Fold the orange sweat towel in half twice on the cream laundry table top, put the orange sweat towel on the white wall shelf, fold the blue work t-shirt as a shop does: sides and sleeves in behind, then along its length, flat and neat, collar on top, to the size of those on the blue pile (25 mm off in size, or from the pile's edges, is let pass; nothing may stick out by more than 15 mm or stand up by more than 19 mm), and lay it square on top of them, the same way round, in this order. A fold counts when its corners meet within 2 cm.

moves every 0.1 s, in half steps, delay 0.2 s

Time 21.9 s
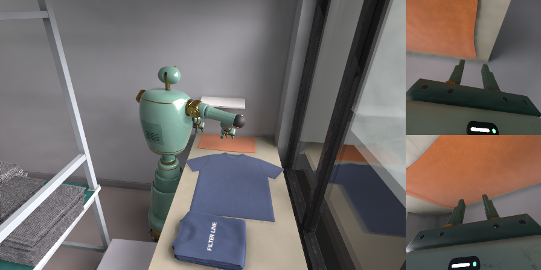C528 R560751709522582553408500538040e563670619 L495753744518582554405500530040e419721742

hold
hold
hold
hold
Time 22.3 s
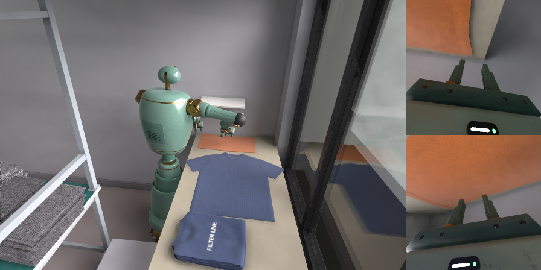C528 R560751712521582553407500537040e564670621 L494753746517582555404500529040e418721742

R515498504 L502500502
R532498510500498500500 L507500505500498500500
R549500515500496500500 L511500508500496500500
R564502521500494500500 L516500512500496500500
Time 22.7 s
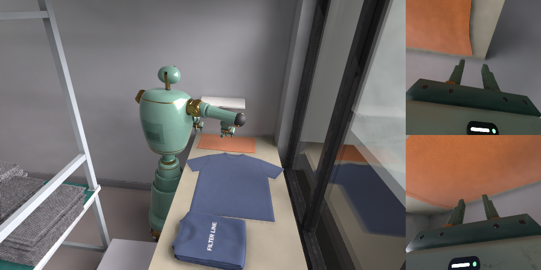C528 R562751712521582553407500537040e564670621 L494753746516582555404500529040e419721742

R577504527500492500500 L518504516500496500500
R584506532500492500500 L521508517500496500500
R582508537502494500500 L521510517500496500500
R578510537502494500500 L519510517500494498500
